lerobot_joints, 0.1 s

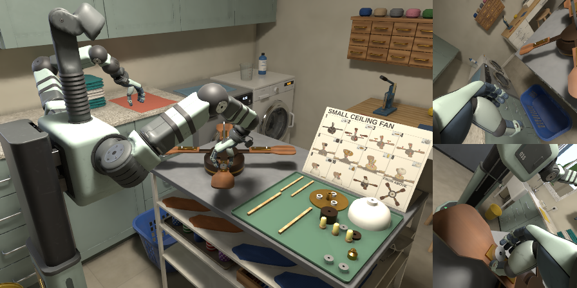R joints 123 13 13 75 -29 -73 -108, 497 -145 118, 1 -1 -100, -68 73 -1, 33, tips 13 17 105, 18 62 105, 3 62 105, -10 63 102. L joints 170 62 44 123 79 -9 -28, 426 332 282, 0 0 -100, -99 -17 0, 48, tips 13 -9 104, 17 -70 106, 4 -70 105, -10 -71 103. Torso joints 727. Base. Camera -270 -927 712, 62 66 -42, 73 -69 -1
{"right_j1.pos": 123.2, "right_j2.pos": 13.3, "right_j3.pos": 12.6, "right_j4.pos": 74.9, "right_j5.pos": -28.6, "right_j6.pos": -72.9, "right_j7.pos": -107.6, "right_grip.pos": 41, "right_thumb_x.pos": 12.7, "right_thumb_y.pos": 16.5, "right_thumb_z.pos": 104.6, "right_index_x.pos": 17.9, "right_index_y.pos": 62.2, "right_index_z.pos": 105.5, "right_middle_x.pos": 3.4, "right_middle_y.pos": 62.3, "right_middle_z.pos": 105.2, "right_ring_x.pos": -10.2, "right_ring_y.pos": 63.0, "right_ring_z.pos": 102.1, "left_j1.pos": 170.2, "left_j2.pos": 61.9, "left_j3.pos": 43.6, "left_j4.pos": 123.2, "left_j5.pos": 78.8, "left_j6.pos": -8.8, "left_j7.pos": -28.1, "left_grip.pos": 60, "left_thumb_x.pos": 12.7, "left_thumb_y.pos": -9.1, "left_thumb_z.pos": 104.3, "left_index_x.pos": 17.3, "left_index_y.pos": -69.9, "left_index_z.pos": 105.6, "left_middle_x.pos": 3.5, "left_middle_y.pos": -69.5, "left_middle_z.pos": 105.2, "left_ring_x.pos": -10.5, "left_ring_y.pos": -70.6, "left_ring_z.pos": 102.6, "t1.pos": 726.7, "forward.pos": 0.0, "left.pos": 0.0, "turn_left.pos": 0.0}

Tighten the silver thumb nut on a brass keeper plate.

{"right_j1.pos": 123.2, "right_j2.pos": 13.3, "right_j3.pos": 12.7, "right_j4.pos": 74.9, "right_j5.pos": -28.4, "right_j6.pos": -72.8, "right_j7.pos": -107.3, "right_grip.pos": 36, "right_thumb_x.pos": 12.7, "right_thumb_y.pos": 19.5, "right_thumb_z.pos": 104.6, "right_index_x.pos": 17.9, "right_index_y.pos": 58.2, "right_index_z.pos": 105.5, "right_middle_x.pos": 3.4, "right_middle_y.pos": 59.3, "right_middle_z.pos": 105.2, "right_ring_x.pos": -10.2, "right_ring_y.pos": 60.0, "right_ring_z.pos": 102.1, "left_j1.pos": 170.2, "left_j2.pos": 62.0, "left_j3.pos": 43.6, "left_j4.pos": 123.1, "left_j5.pos": 78.8, "left_j6.pos": -8.7, "left_j7.pos": -28.2, "left_grip.pos": 60, "left_thumb_x.pos": 12.6, "left_thumb_y.pos": -8.8, "left_thumb_z.pos": 104.1, "left_index_x.pos": 17.9, "left_index_y.pos": -70.3, "left_index_z.pos": 104.8, "left_middle_x.pos": 3.3, "left_middle_y.pos": -70.0, "left_middle_z.pos": 105.7, "left_ring_x.pos": -10.4, "left_ring_y.pos": -70.7, "left_ring_z.pos": 102.6, "t1.pos": 726.7, "forward.pos": 0.0, "left.pos": 0.0, "turn_left.pos": 0.0}
